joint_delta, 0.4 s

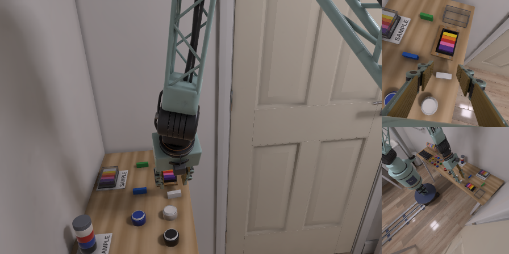R joints -38 39 128 -130 20 159, 668 388 66, 50 6 -86, 13 -99 0, 62. Torso joints 148. Camera -65 392 618, 89 -8 -44, -11 -99 -3

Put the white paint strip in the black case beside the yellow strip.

R501503497511494490500
